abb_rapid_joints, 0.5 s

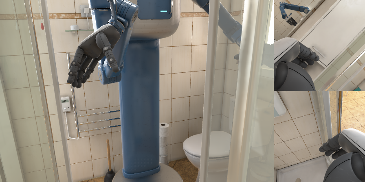R joints -8 -3 -9 143 131 115 -65, 474 -335 1193, 65 -13 -75, -47 -84 -26, 136, tips 21 -15 175, 30 148 177, 6 149 178, -18 150 173, -40 147 146. L joints -23 55 -8 116 5 21 118, 550 269 1228, 24 -97 -5, -95 -23 -20, 136, tips 21 15 175, 30 -148 177, 6 -149 178, -18 -150 173, -40 -147 146. Torso joints 677. Camera 1148 -381 1314, -93 27 -27, 29 96 -4
T_ROB_R: MoveAbsJ [-7.6,-3.1,-8.9,143.3,130.7,114.8,-64.9], vmax, fine, tool0;
T_ROB_R: g_MoveTo 136.3;
T_ROB_R: Set_thumb [21.2,-15.5,175.3];
T_ROB_R: Set_index [29.9,148.4,177.0];
T_ROB_R: Set_middle [5.6,149.1,178.0];
T_ROB_R: Set_ring [-17.8,149.7,172.7];
T_ROB_R: Set_little [-39.9,147.0,145.9];
T_ROB_L: MoveAbsJ [-23.3,54.9,-7.7,116.4,4.8,21.0,117.9], vmax, fine, tool0;
T_ROB_L: g_MoveTo 136.3;
T_ROB_L: Set_thumb [21.3,15.4,175.3];
T_ROB_L: Set_index [29.9,-148.4,177.0];
T_ROB_L: Set_middle [5.6,-149.0,177.9];
T_ROB_L: Set_ring [-17.8,-149.9,172.6];
T_ROB_L: Set_little [-39.9,-147.0,145.9];
Set_torso [677.0];

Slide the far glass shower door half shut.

T_ROB_R: MoveAbsJ [-7.6,-1.4,-12.2,141.5,132.2,112.8,-63.4], vmax, fine, tool0;
T_ROB_R: g_MoveTo 124.8;
T_ROB_R: Set_thumb [21.2,-5.0,176.4];
T_ROB_R: Set_index [29.9,138.0,178.1];
T_ROB_R: Set_middle [5.6,138.3,177.9];
T_ROB_R: Set_ring [-17.8,138.7,172.7];
T_ROB_R: Set_little [-39.7,139.0,150.4];
T_ROB_L: MoveAbsJ [-23.3,54.8,-7.6,116.4,4.8,21.1,117.8], vmax, fine, tool0;
